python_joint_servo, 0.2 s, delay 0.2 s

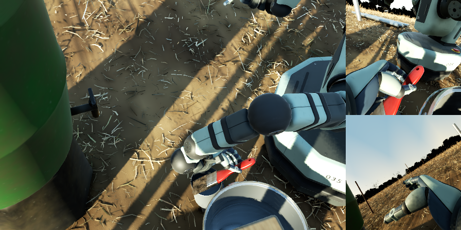R joints 144 -10 16 130 59 86 136, 543 -96 465, 62 78 4, 75 -61 26, 81, tips 13 -10 103, 18 89 104, 3 90 105, -11 90 102. L joints 133 42 -11 94 15 -85 -100, 278 363 238, -82 -8 -56, -19 97 13, 20, tips 18 -18 105, 15 -53 106, 4 -49 104, -10 -45 100. Torso joints 19. Camera 246 921 1194, 24 -54 -81, -90 -43 2
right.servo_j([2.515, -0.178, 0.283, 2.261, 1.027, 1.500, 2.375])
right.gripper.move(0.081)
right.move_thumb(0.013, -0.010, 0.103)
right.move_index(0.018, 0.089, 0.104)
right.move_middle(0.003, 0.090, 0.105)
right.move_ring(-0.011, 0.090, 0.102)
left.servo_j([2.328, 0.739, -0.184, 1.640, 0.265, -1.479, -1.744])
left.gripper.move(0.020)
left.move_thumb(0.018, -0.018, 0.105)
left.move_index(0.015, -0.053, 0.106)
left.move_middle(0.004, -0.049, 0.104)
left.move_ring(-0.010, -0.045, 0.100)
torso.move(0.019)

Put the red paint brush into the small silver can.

right.servo_j([2.516, -0.177, 0.283, 2.262, 1.026, 1.501, 2.374])
left.servo_j([2.176, 0.775, -0.116, 1.578, 0.208, -1.406, -1.747])
left.gripper.move(0.005)
left.move_thumb(0.011, -0.053, 0.091)
left.move_index(0.016, -0.032, 0.097)
left.move_middle(0.004, -0.039, 0.100)
left.move_ring(-0.010, -0.043, 0.100)
